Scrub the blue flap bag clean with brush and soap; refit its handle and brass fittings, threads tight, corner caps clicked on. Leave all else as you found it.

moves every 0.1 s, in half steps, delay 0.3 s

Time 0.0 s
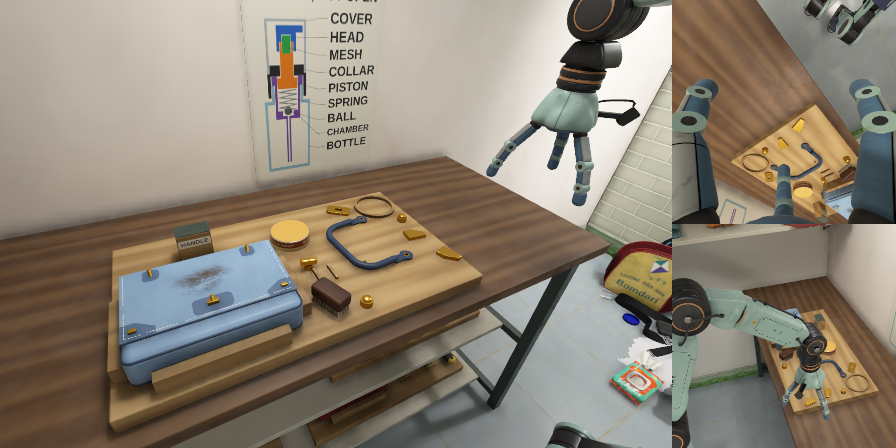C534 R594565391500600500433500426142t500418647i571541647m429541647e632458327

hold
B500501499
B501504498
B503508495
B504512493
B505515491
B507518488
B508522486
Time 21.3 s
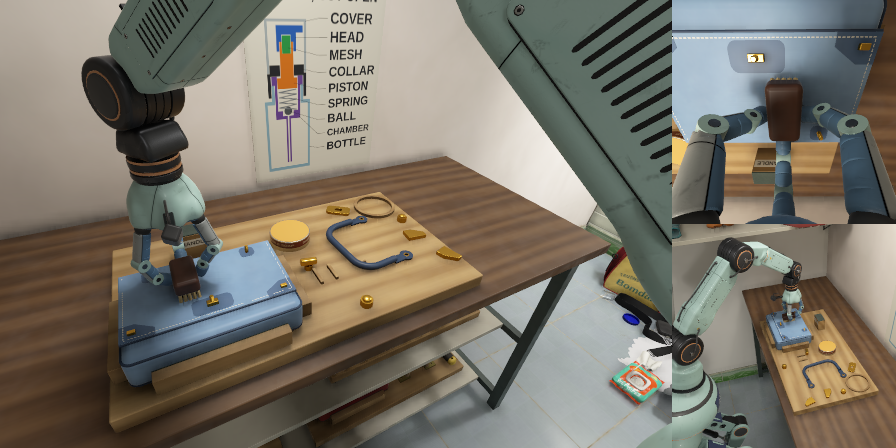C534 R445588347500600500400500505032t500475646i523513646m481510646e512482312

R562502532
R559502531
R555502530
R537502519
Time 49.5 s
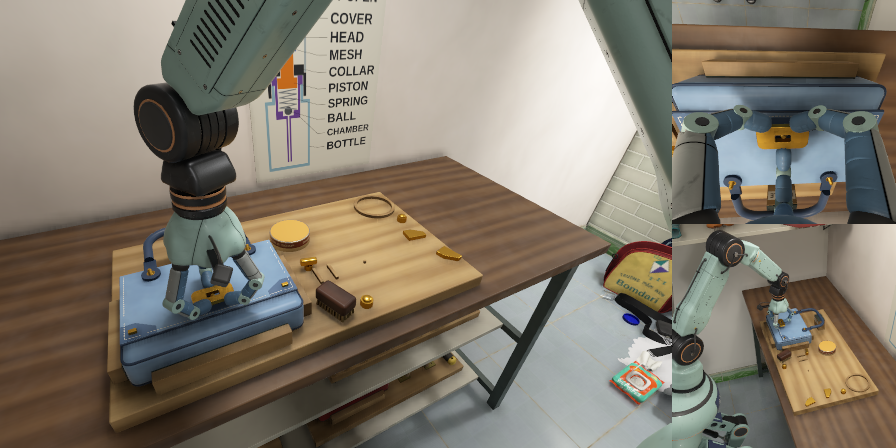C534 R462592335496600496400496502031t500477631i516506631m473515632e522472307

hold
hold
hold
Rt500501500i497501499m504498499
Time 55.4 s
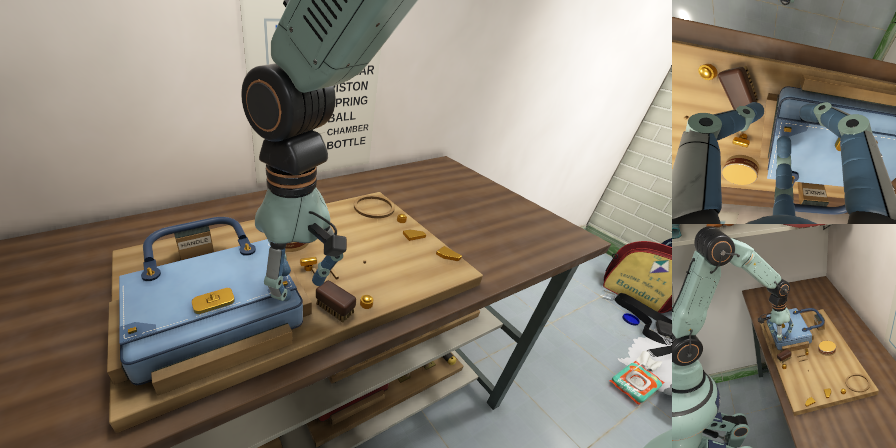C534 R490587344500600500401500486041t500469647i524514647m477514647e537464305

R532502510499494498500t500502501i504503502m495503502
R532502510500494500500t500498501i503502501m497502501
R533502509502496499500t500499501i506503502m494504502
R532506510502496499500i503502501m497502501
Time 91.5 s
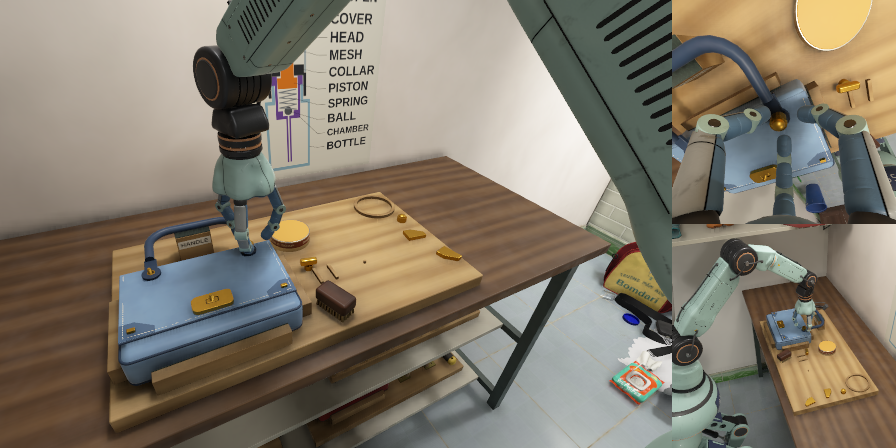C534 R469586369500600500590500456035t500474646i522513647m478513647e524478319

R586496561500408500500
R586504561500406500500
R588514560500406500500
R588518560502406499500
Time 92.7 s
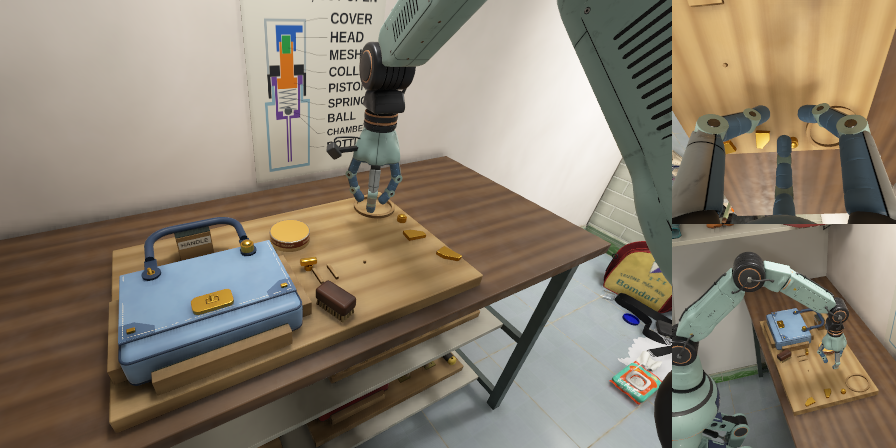C534 R524588406500600499502501600036t500474646i523513647m478513647e545481335

R539510525502458499500
R517504512502480499500
hold
R498500501
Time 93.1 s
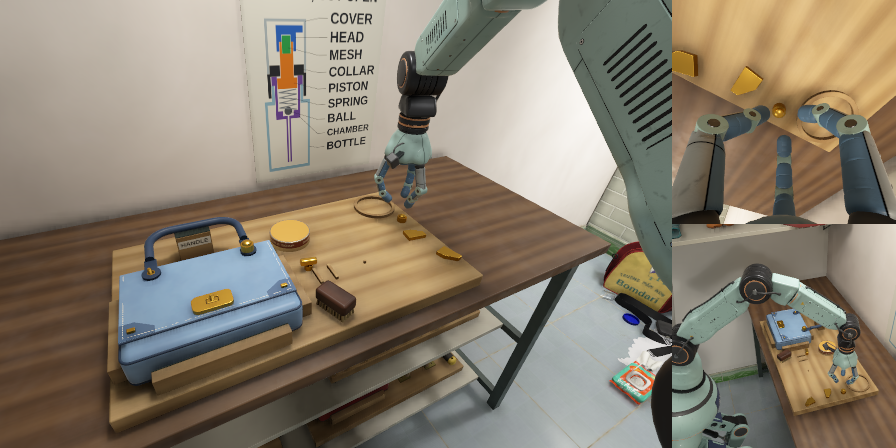C534 R541592417500600500446500584036t500474646i523513647m478513647e552487343

R498500501500500500500
hold
hold
R499510498
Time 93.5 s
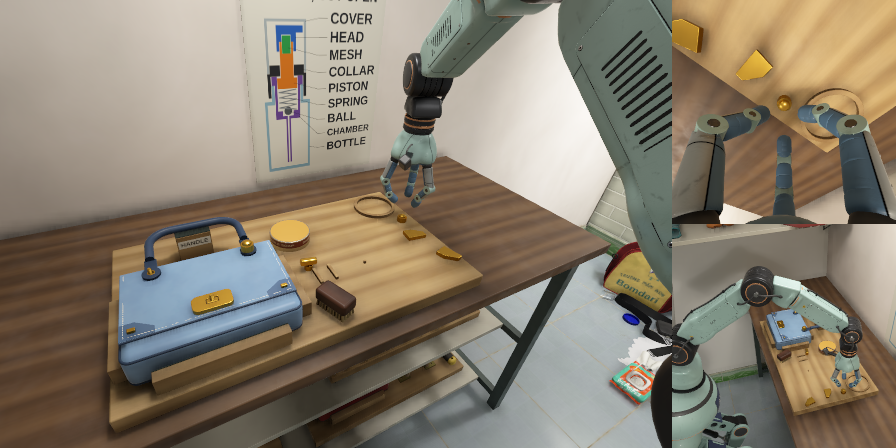C534 R543593419500600500439500579036t500474646i523513647m478513647e553488343

R499524498
R500540497
R500548497
R499544498
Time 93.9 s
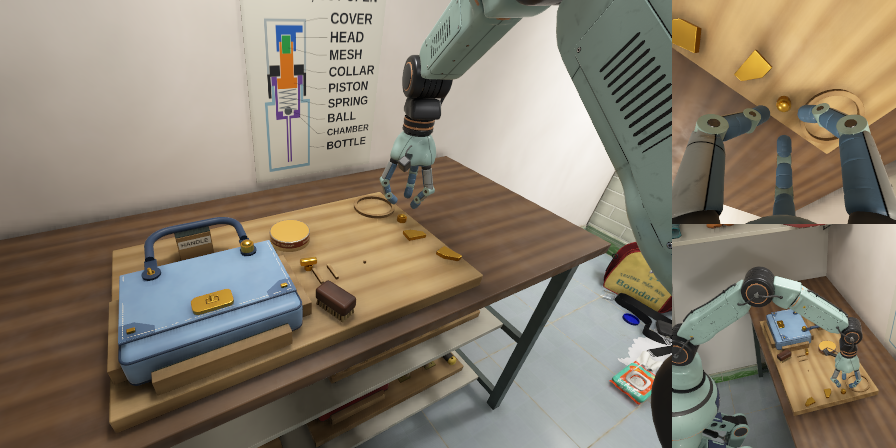C534 R543594419500600500439500579036t500474646i523513647m478513647e553489344

R500534500
R500520500
R502510499
hold
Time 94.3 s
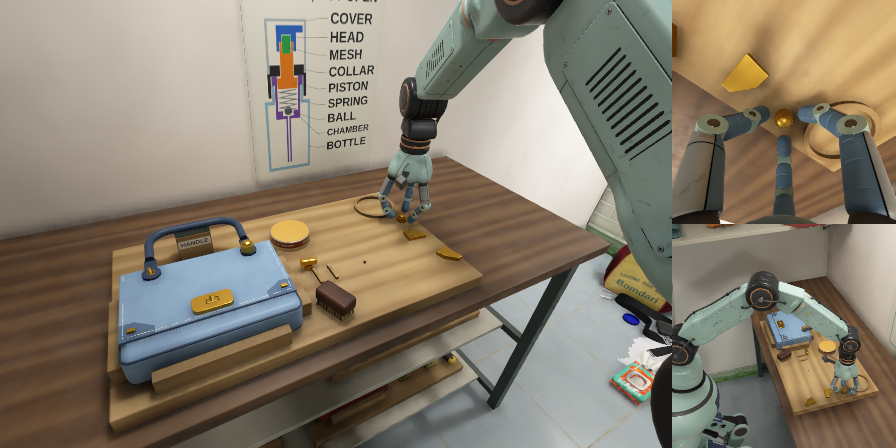C534 R543603419500600500439500579036t500474646i523513647m478513647e552493347

hold
hold
hold
R500500500t500505500i496498500m504497500
hold
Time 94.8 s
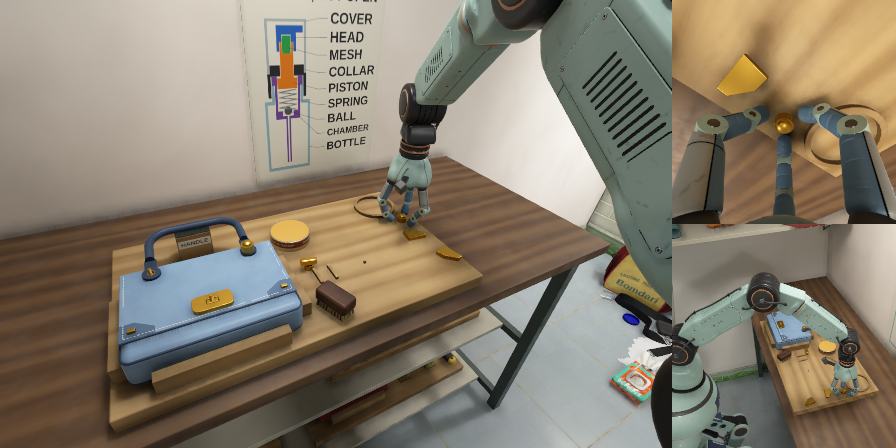C534 R543605418500600500439500579036t500474646i523513646m478513646e552494347

Ri496498500
Rt500505500i496498500m504497500
Rt500505500i496498500m504498500
Ri496498500m504498500
R500500500t500505500i496497500m505497500
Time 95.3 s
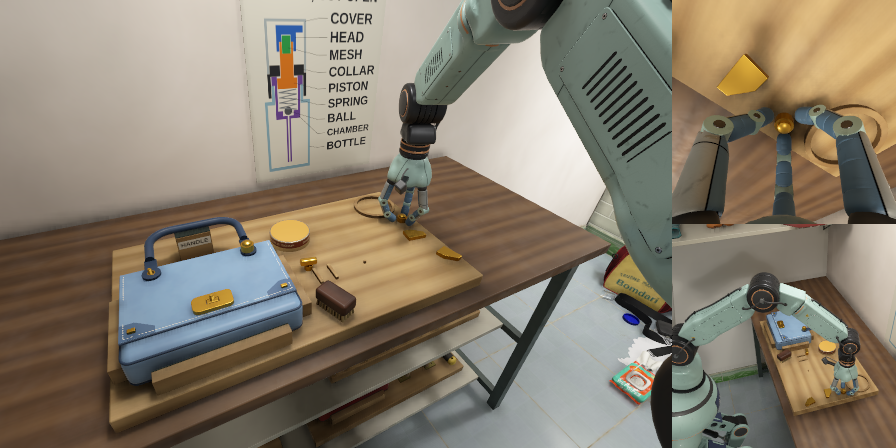C534 R543605418500600500439500579027t500479646i519511647m481511647e552494347

Rt500505500i496497500
R500500500t500501500i499499500m501499500
Rt500503498i495497497m505497497
Rt500504497i494496496m507496496
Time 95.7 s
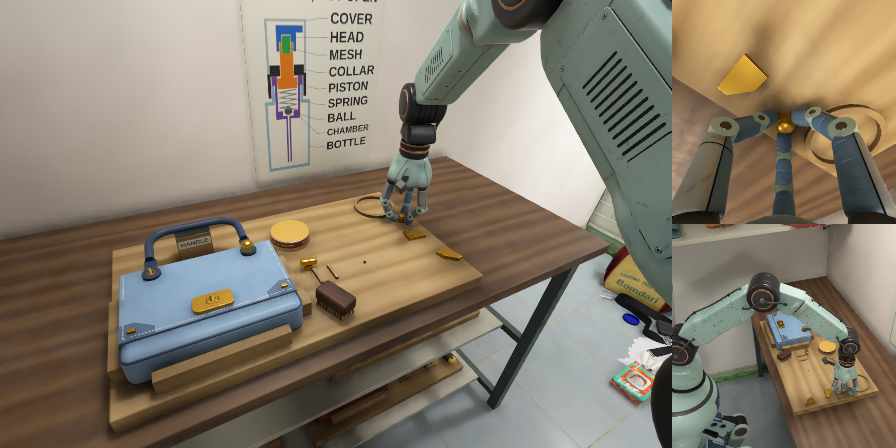C534 R543605418500600500439500579019t500484647i515509647m484509647e552494347

Ri494497497m506497497
hold
hold
R496492498500498500500
R491484495500492500500
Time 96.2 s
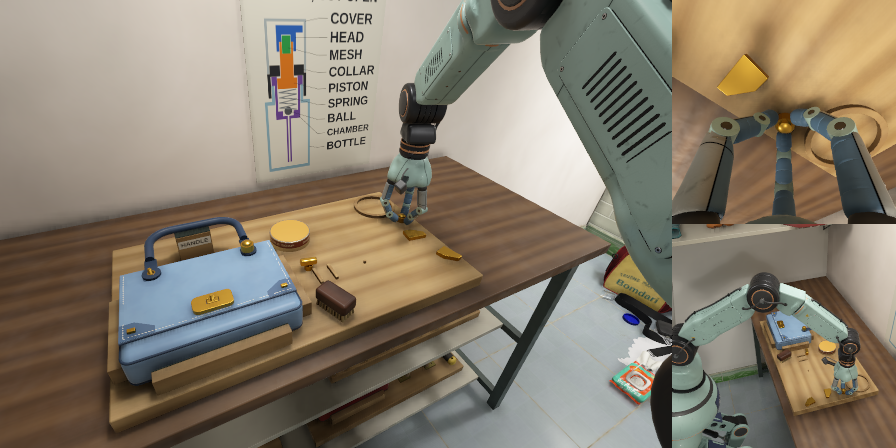C534 R543605418500600500439500579017t500484646i515508646m485508647e552494347

R473476483500476500500
R452470470500458500500
R432470458500442500500
R421474451498432501500
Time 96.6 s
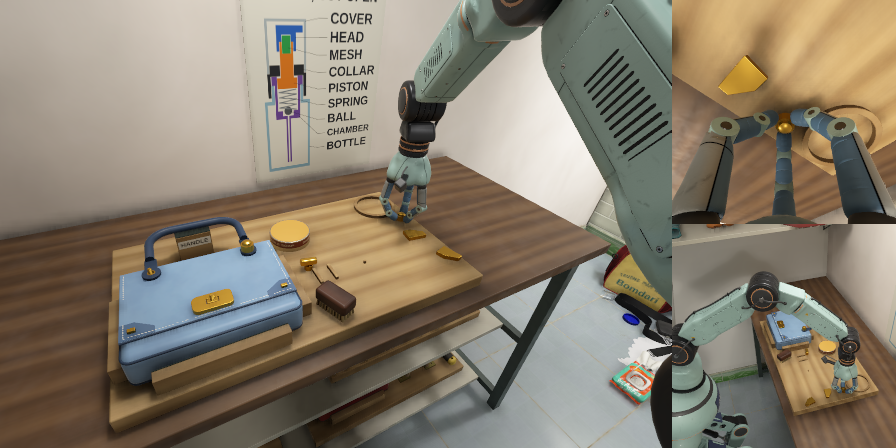C534 R542603418500600500437500578017t500484646i515508646m485509647e552493346

R417478446498426501500
R417478446500426500500
R413476445500426500500
R413476445498426501500
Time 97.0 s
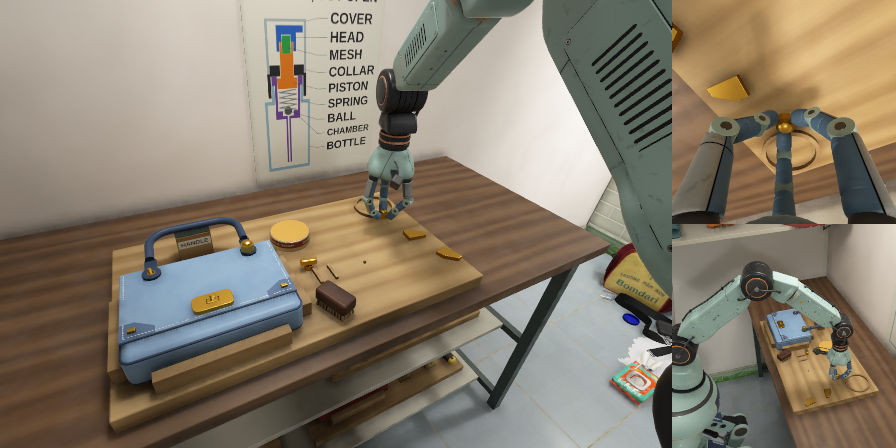C534 R528597409500600500411500546017t500484646i515508647m485509647e546486340

R416476448498426501500
R416476448500426500500
R414478446500426500500
R414478446498426501500
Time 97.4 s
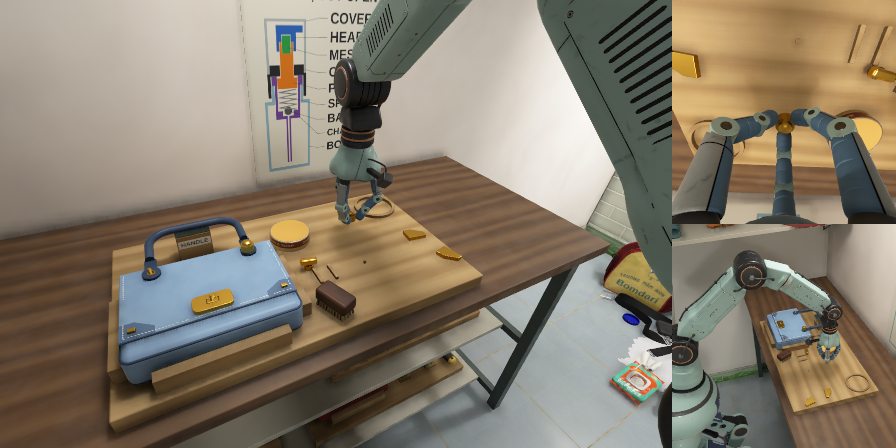C534 R509592398500600500400500491017t500484646i515508647m485509647e539481332

R416476448498426501500
R416476448498426501500
R414478446498426501500
R414478446500426500500
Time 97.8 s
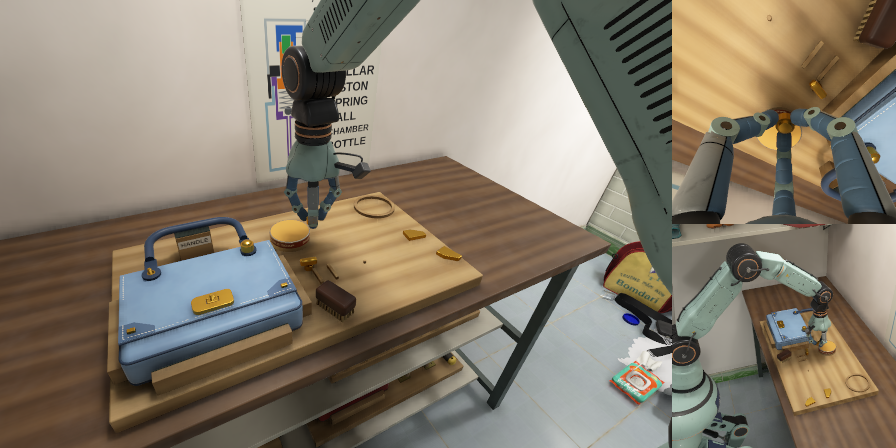C534 R491587386500600500421500439017t500484646i515508647m485509647e532478326

R414478446500424500500
R414476446498426501500
R414476446498426501500
R416480448498426501500
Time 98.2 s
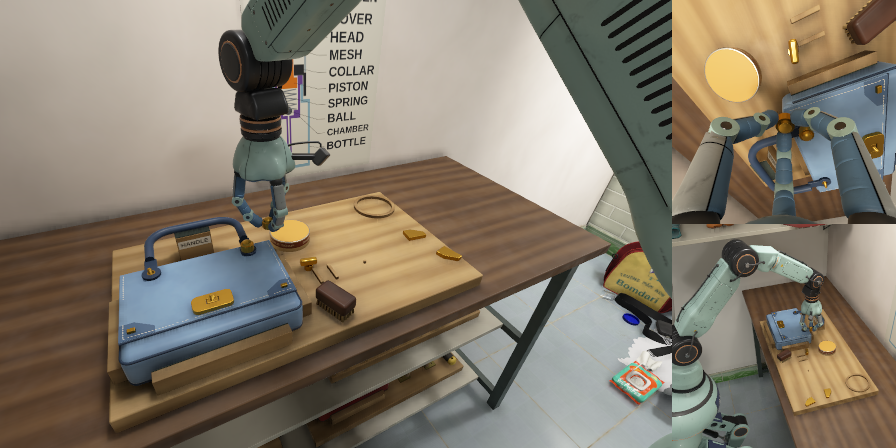C534 R472582374501600500465500406017t500484646i515508647m485509647e525478320

R416488448498426501500
R416498448500428503500
R424514451500434503500
R434524458500442500500
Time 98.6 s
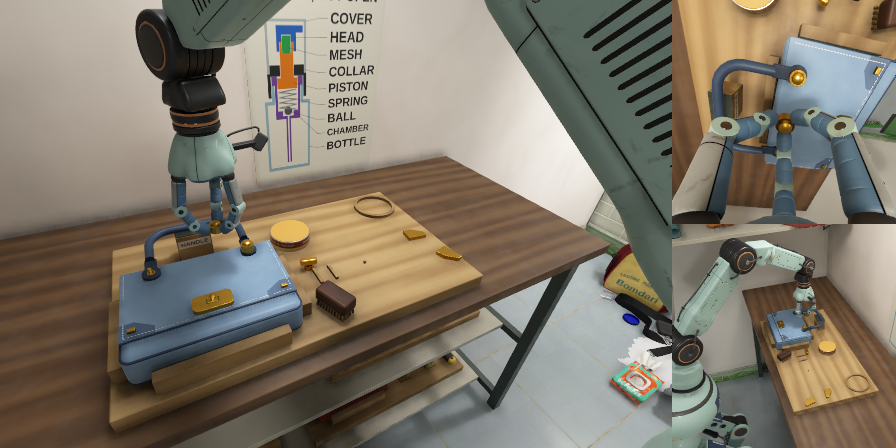C534 R454577363501600500521500402017t500484646i515508647m485509647e517481316

R453522471500458500500
R470518483498476501500
R489508493500490503500
hold
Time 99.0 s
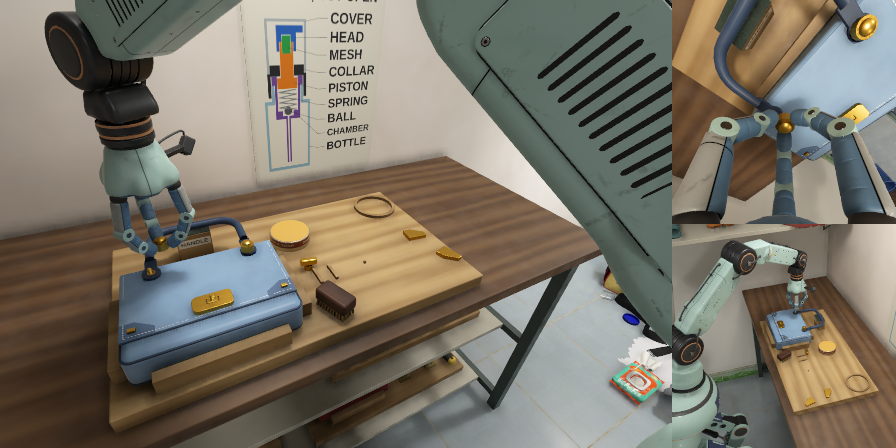C534 R437579352501600500566500425017t500484646i515508647m485509647e508487313

hold
R500500500
R500502500
R498506501
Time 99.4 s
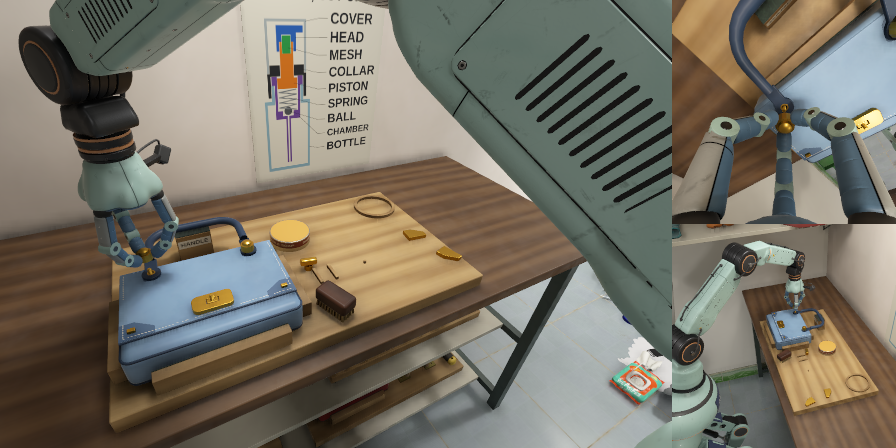C534 R433582350500600500574500433017t500484646i515508647m485509647e505489312

R498512501500502500500
R500520503500504500500
R500524503500504500500
R500522503
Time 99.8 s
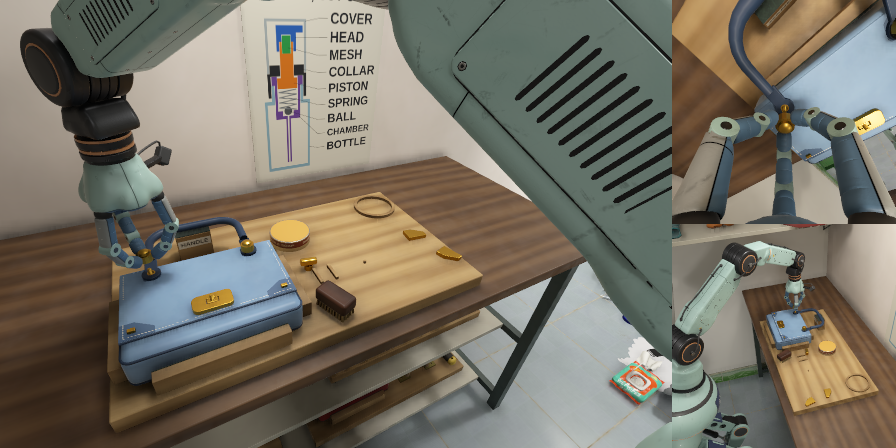C534 R433583350500600500574500433017t500484646i515508647m485509647e505490312

R500518500500502500500
R500514500
R500510500
hold
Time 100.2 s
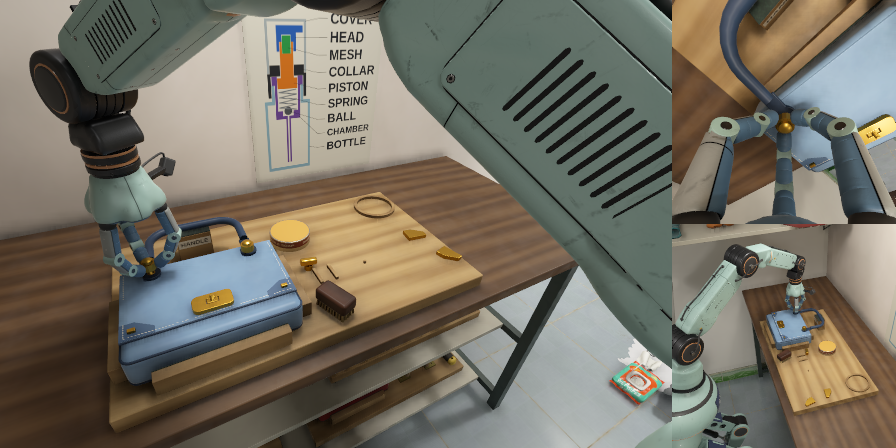C534 R433587350500600500572500431017t500485646i515509646m485509647e504492313

hold
R501504502500548500500
R501504502500598500500
R503504500500618500500
R503504500500618497500t500502499m505495497
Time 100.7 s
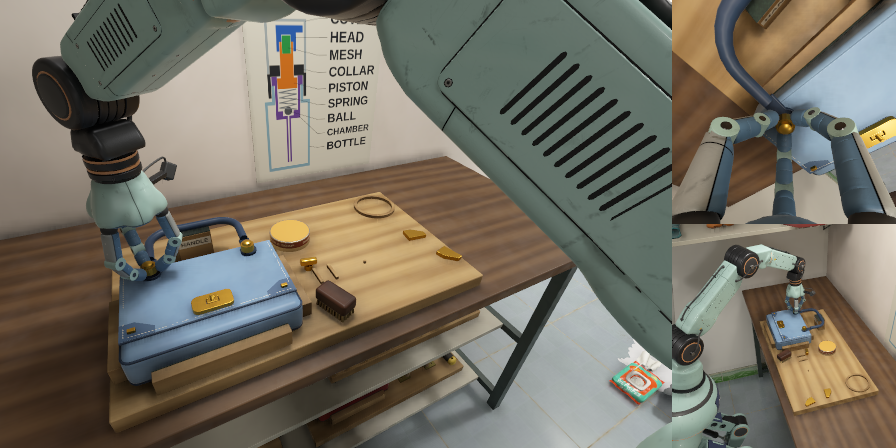C534 R433589350500600500572500431017t500485646i514509646m485509647e503492313

R503504500500620497500
R502504499500618500500
R502504499500618500500
R502504499500620500500
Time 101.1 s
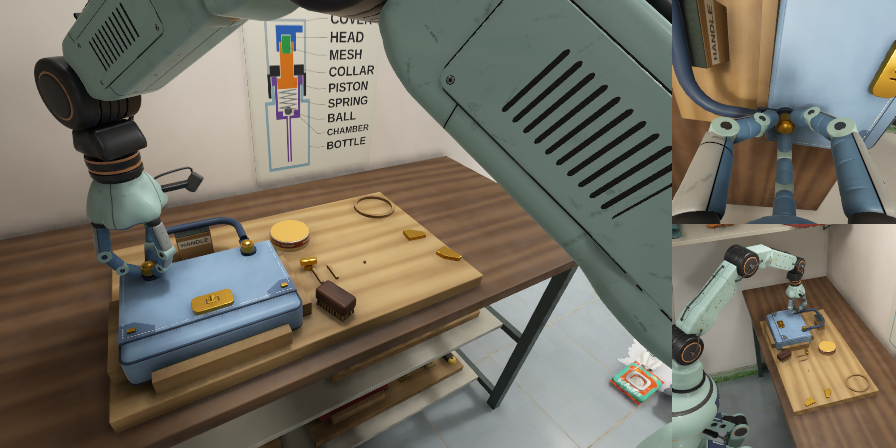C534 R433589350500600500501500400017t500485646i515508646m485509646e504492313

R502504499500620500500
R502504499499620498500
R502504499499620498500
R500504500500620500500
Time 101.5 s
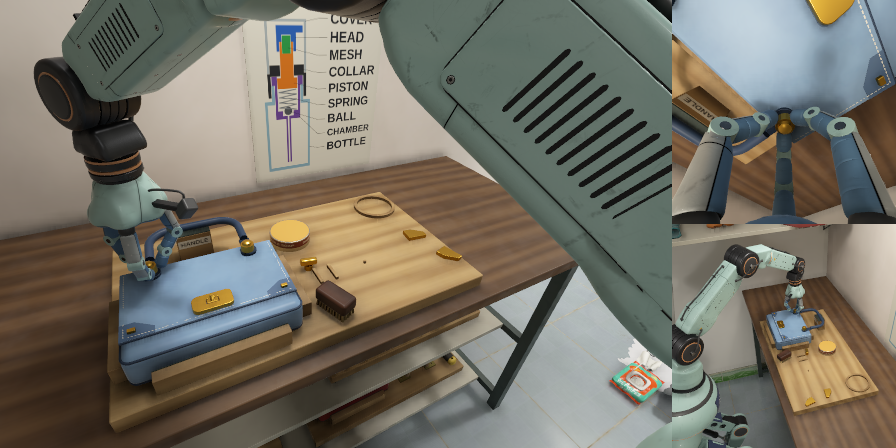C534 R433589350500600500424500435017t500484646i515508646m485508646e504492313

R499504498500620500500
R499504498500618500500
R499504498499620498500
R499504498499620498500
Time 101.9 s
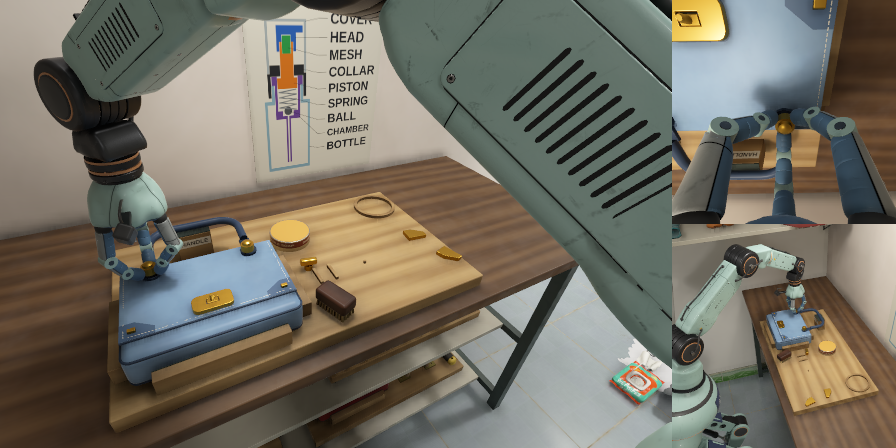C534 R433589350500600500402499518017t500484646i515508646m486508646e504492313

R499504498502618499500
R499504498502618499500
R497504500500618500500t500504499i494499497m504497498
R498504501500620500500
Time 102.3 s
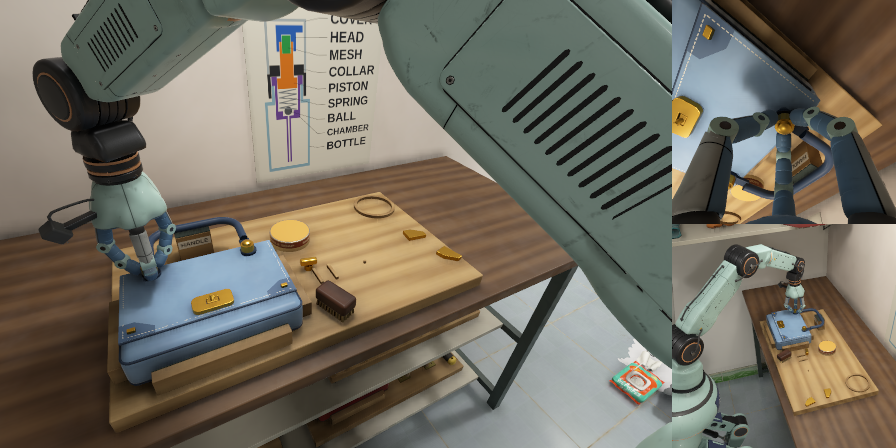C534 R433589350500600500452500588017t500484646i515508646m485508646e504492313

R498504501500620500500
R498504501500620500500
R498502501500618500500
R500502500500620500500
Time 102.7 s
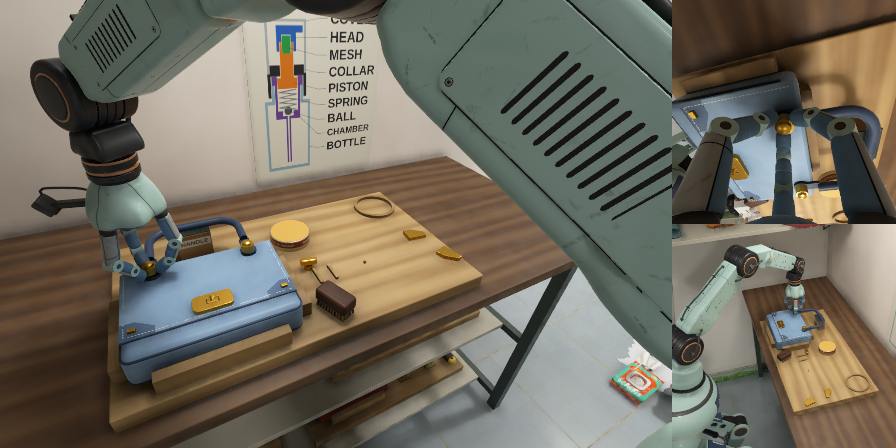C534 R433589350500600500537500593017t500484646i514508646m485508646e503492313

R501504502500620500500
R501504502502610499500
R500502500502568499500
R500502500500524500500
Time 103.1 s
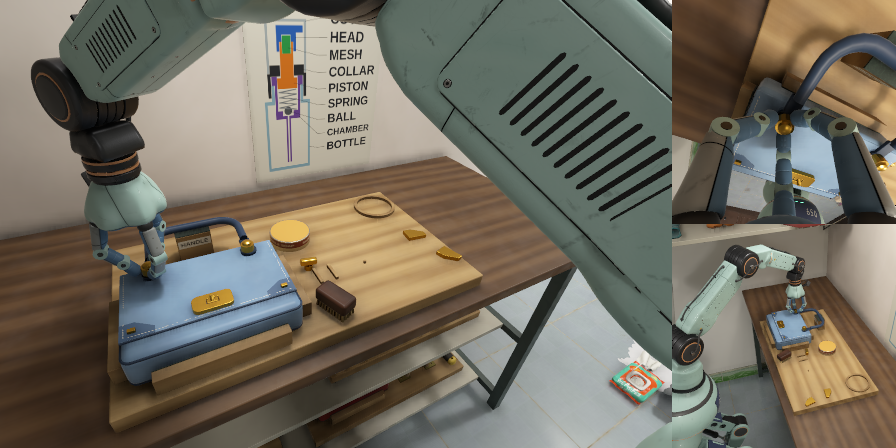C534 R433589350500600500595500530017t500484646i514508646m485508646e503492313

hold
hold
R500504500t500502499i498499499m503498499
Rt500501500i499500500m501500500
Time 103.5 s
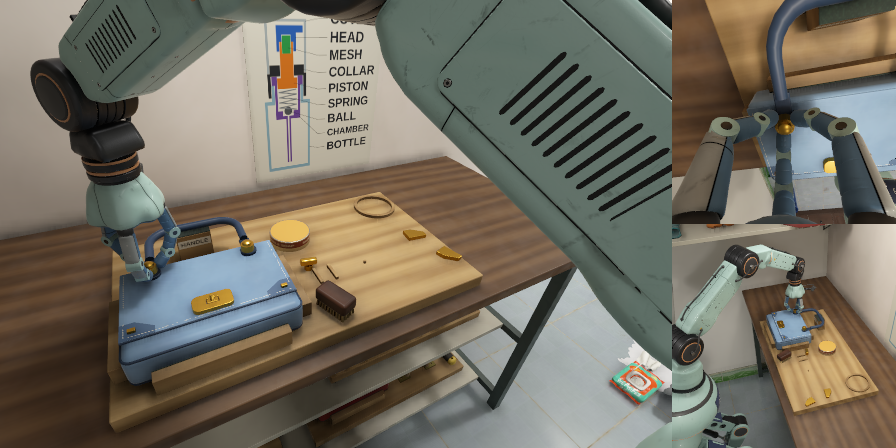C534 R433589350500600500598500478017t500484646i514508645m485508646e503492313

Rt500498500i502501500m498501500
Rt500496500i503502500m496502500
R500502500t500496500i503502500
Rt500496500i502501500m498501500
hold
Ri501500501
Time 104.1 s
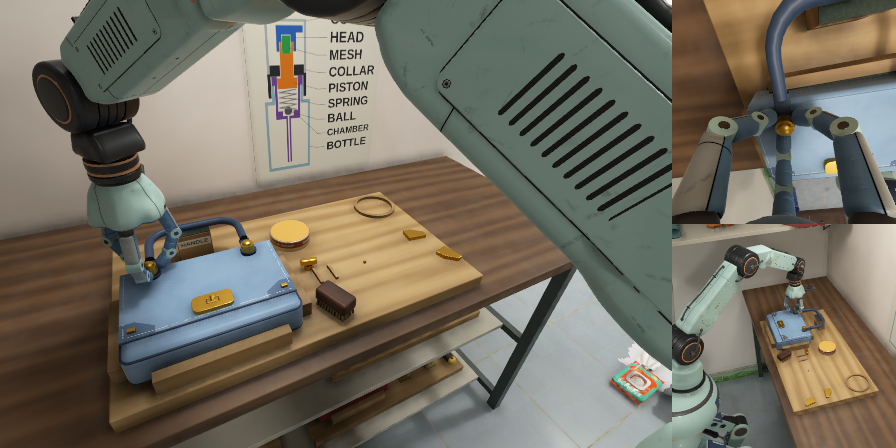C534 R433589350500600500598500478022t500482646i516510646m482510646e503493313

R500498500500474500500t500499500
R500496500500428500500
R502492499500394500500i501500500m500501500
R502492499500384500500
R502494499500382500500
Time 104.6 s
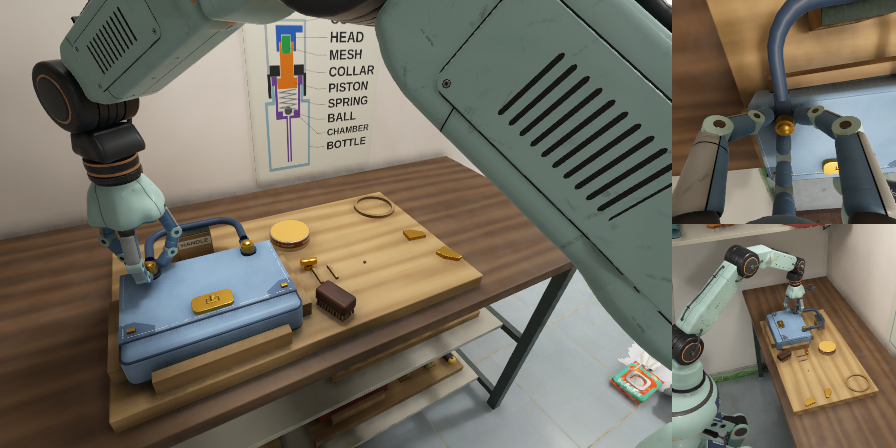C534 R433589350500600500599500486027t500479646i518511646m481510646e503492313

R502496499499382498500
R500498500499382498500
R500500500498382501500
R500500500498382501500
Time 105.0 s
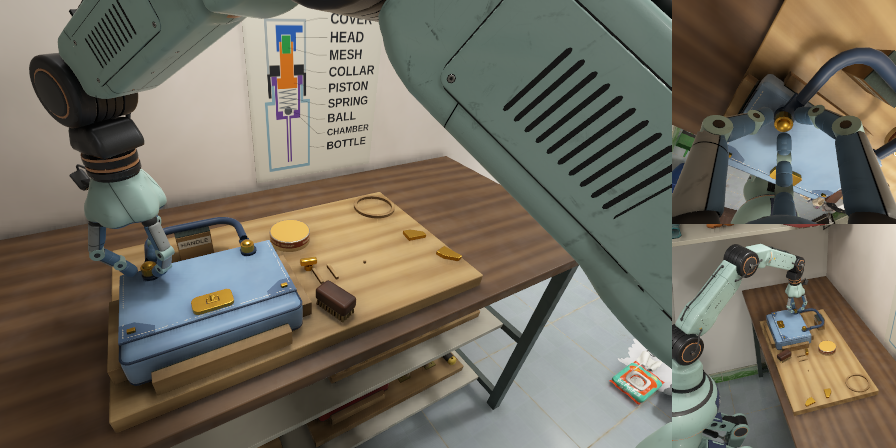C534 R433588350500600501578500563028t500478646i519510646m481511646e504492313

R500500500500382500500
R500500500500382500500
R500500500500382500500
R500500500500382500500
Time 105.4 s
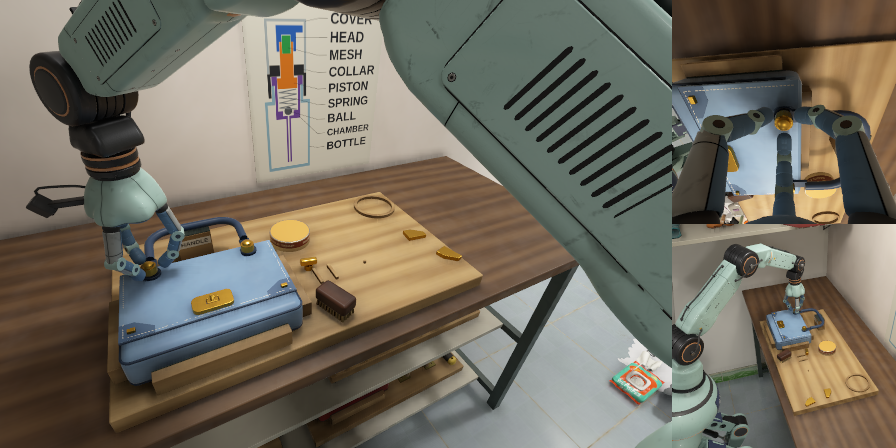C534 R433587350500600500501500600028t500478646i519511646m481511646e504491313

R500500500500384500500
R500500500500384500500
R500500500499382498500
R500500500499382498500
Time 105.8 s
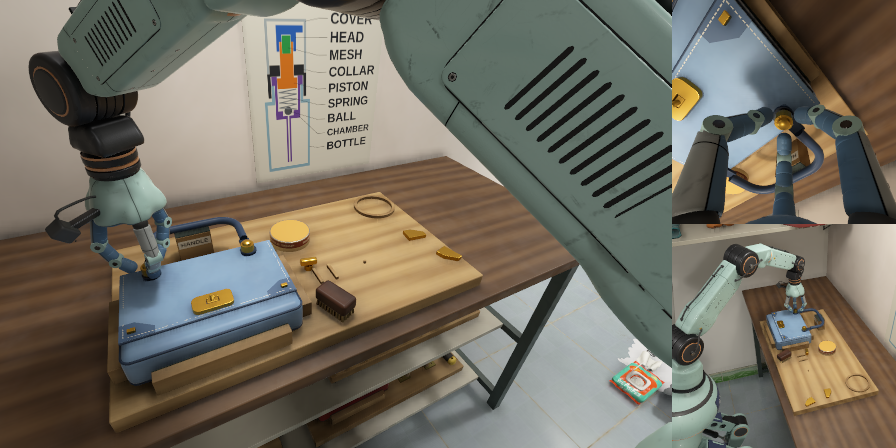C534 R433587350500600500423500563028t500478646i519511646m481511646e504491313

R500502500498382501500
R500500500498382501500
R500500500500382500500
R500500500500384500500
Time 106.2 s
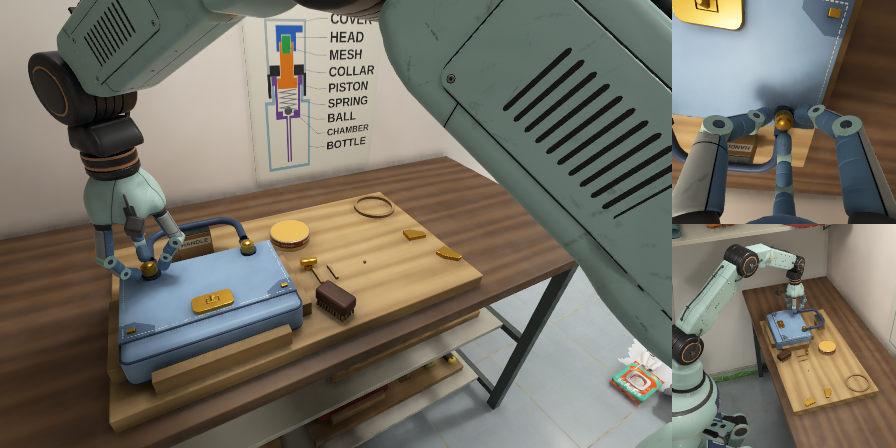C534 R433587350500600500402500481028t500478646i519511646m481511646e504492313

R500500500500382500500
R500502500500380500500
R500504500500382500500
R500504500498382501500
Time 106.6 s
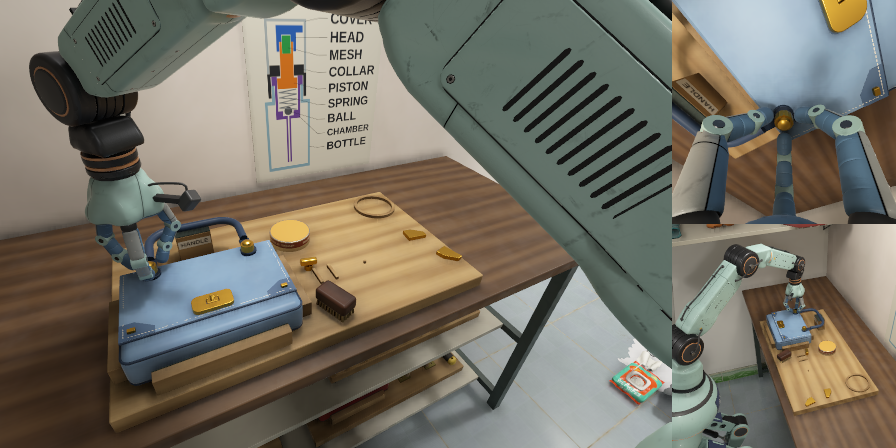C534 R433587350500600500452500412028t500478646i519511646m481511646e504492313

R500506500498384501500
R500504500500408500500t500505500i496498500m504498500
R500502500500454500500
Rt500505500i496498500m504497500
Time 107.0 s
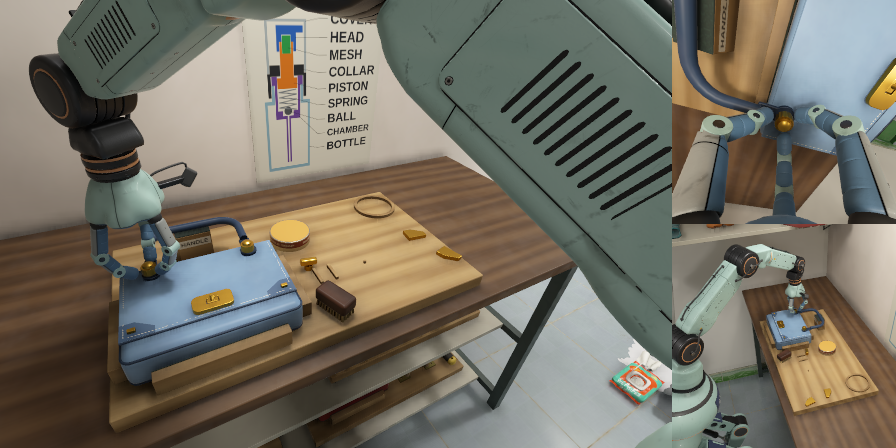C534 R433588350500600500537500407028t500478646i519511646m481511646e504492313

Rt500505500i496498500m504497500
Rt500501500i496498500m504497500
Rt500502499i497498499m503498499
Rt500508496i489494494m511494494
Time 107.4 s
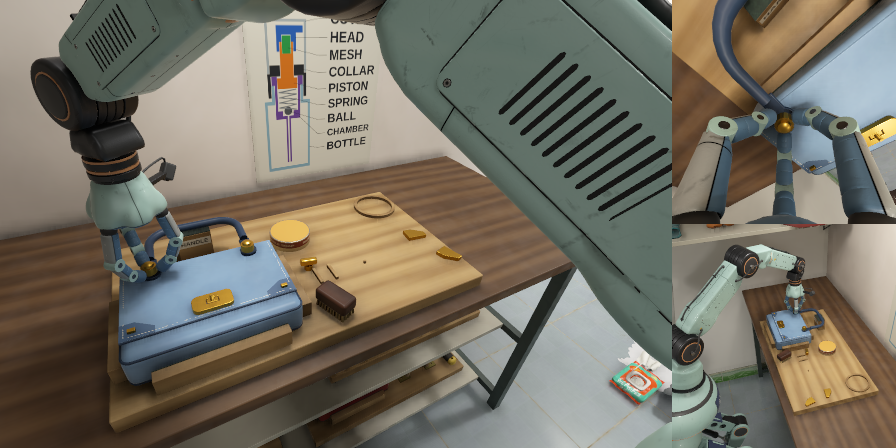C534 R433589350500600500572500431020t500483647i516509647m484510646e503492313

Rt500515493i482490489m518490489
R500500500500526500500t500517491i480489487m520488487
R500500500500572500500t500513493i484491490m516490490
R500500500500604500500t500510495i487492493m512492493
R500500500502616499500t500511495i486492492m513491492
R500502500502620499500t500513493i484491490m515490490
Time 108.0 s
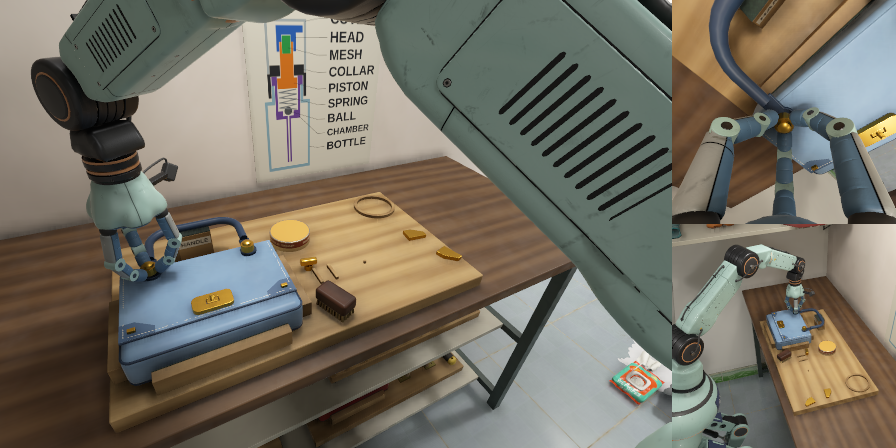C534 R433589350500600500566500425015t500485646i514508646m487509646e503492313

R500502500500620500500t500514493i482490489m517489489
R500500500500618500500t500515492i481489488m518489488
R500500500500616500500
R500500500500618500500
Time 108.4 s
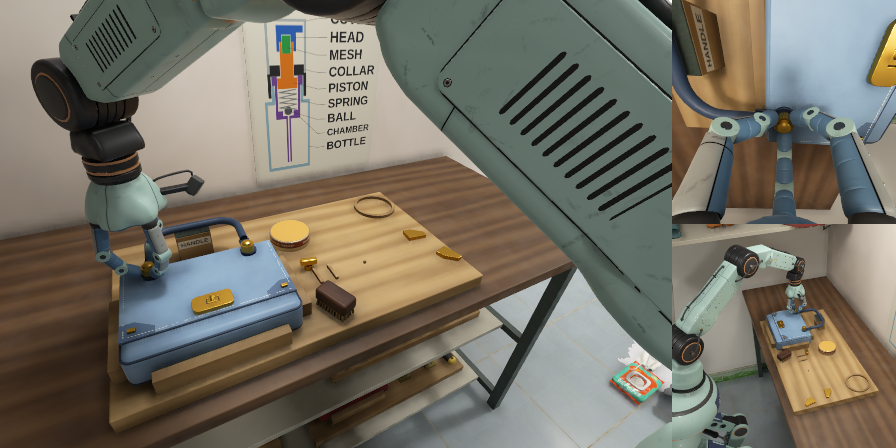C534 R433589350500600500490500400015t500484646i514508646m487508646e503492313

R500500500500618500500
R500500500502616499500
R500500500500616500500
R500500500500616500500
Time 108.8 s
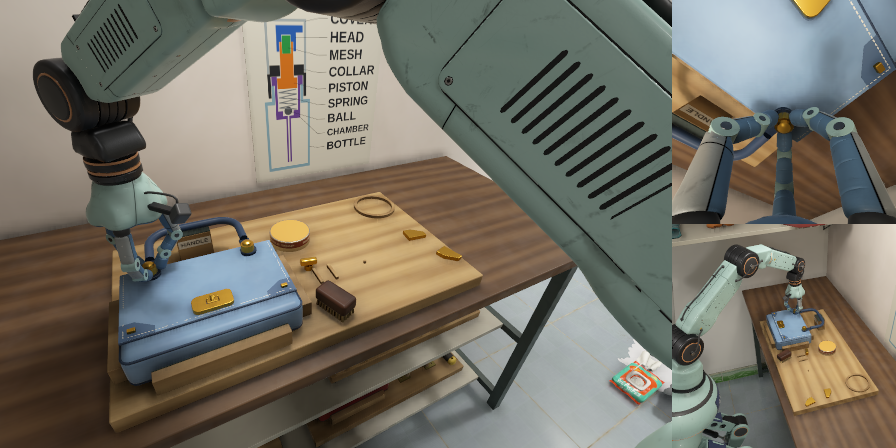C534 R433589350500600500417500445015t500485646i514507646m487508646e504492313

R500500500500618500500
R500500500500618500500
R500500500500616500500
R500500500500618500500
